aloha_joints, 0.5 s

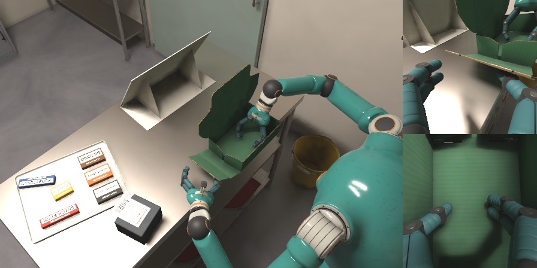R joints 94 49 -46 105 90 -82 70, 497 0 24, 1 47 -88, 100 3 3, 56, tips 0 -37 145, 12 36 146, -12 36 147. L joints 27 46 30 122 94 -65 46, 503 276 73, 63 -73 -27, -78 -59 -21, 88, tips 0 53 146, 12 -52 147, -12 -52 147. Torso joints 362. Base. Camera 63 755 1158, 41 -45 -79, -74 -67 0
[0.465, 0.797, 0.526, 2.127, 1.633, -1.142, 0.810, 0.70, 0.000, 0.053, 0.146, 0.012, -0.052, 0.147, -0.012, -0.052, 0.147, 1.644, 0.857, -0.806, 1.831, 1.567, -1.435, 1.225, 0.44, 0.000, -0.037, 0.145, 0.012, 0.036, 0.146, -0.012, 0.036, 0.147, 0.362, 0.000, 0.000, 0.000]

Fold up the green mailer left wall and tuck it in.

[0.759, 1.048, 0.262, 2.164, 1.474, -1.203, 1.324, 0.50, 0.000, 0.040, 0.146, 0.012, -0.038, 0.147, -0.012, -0.040, 0.147, 1.629, 0.844, -0.818, 1.797, 1.579, -1.437, 1.206, 0.50, 0.000, -0.038, 0.145, 0.012, 0.036, 0.147, -0.012, 0.048, 0.149, 0.361, 0.000, 0.000, 0.000]
